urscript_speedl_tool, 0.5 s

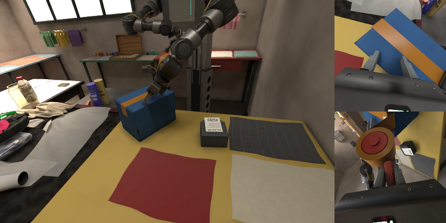R 45 231 924, 2 44 -90, 43 81 41, 22. L -129 357 680, -62 76 19, 29 0 96, 60. Base. Camera 1366, -4 54 84, 100 8 0

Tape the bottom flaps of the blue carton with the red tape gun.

speedl(in_tool([0.002, 0.017, 0.003, 0.01, 0.00, -0.01]), a=5) # right
rq_move(254) # right
speedl(in_tool([-0.001, 0.001, 0.002, 0.00, 0.00, 0.00]), a=5) # left
rq_move(117) # left
set_base([0.000, 0.000, 0.000])
